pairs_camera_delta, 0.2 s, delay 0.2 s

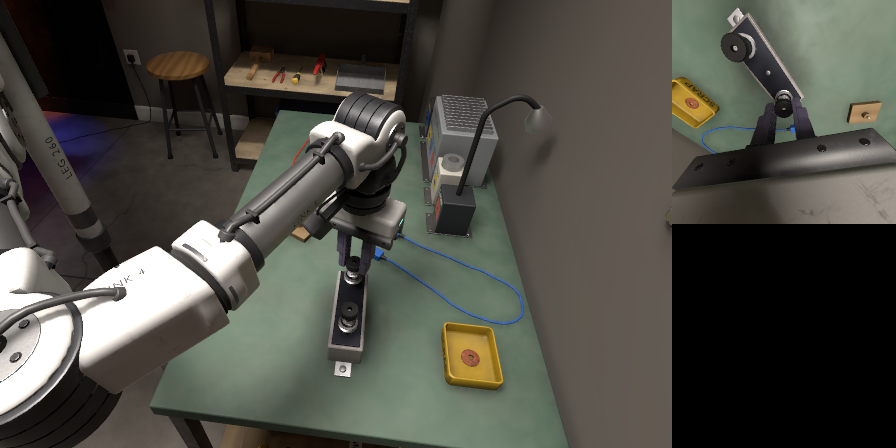R 28 55 598, -4 72 69, -88 -35 32, 23. Base. Camera 1408, 4 -72 -69

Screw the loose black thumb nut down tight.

position x=+0 y=+0 z=+0 rotation rx=-1.7 ry=+37.1 rz=+35.3 grip=-10 | base forward=+0 left=+0 turn_left=+0.0
